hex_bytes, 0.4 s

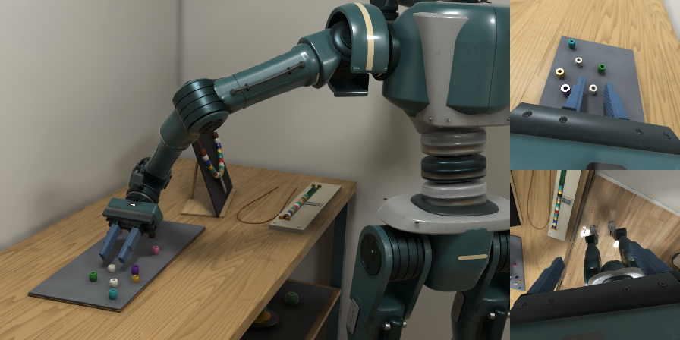R 299 240 1621, 0 100 0, 97 0 24, 110. L -261 559 1270, -28 57 -77, -94 1 34, 32. Base. Camera 601, 1 28 96, 100 -4 0

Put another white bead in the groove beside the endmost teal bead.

80080080080080080000076980087F8077ED809B6A800800800
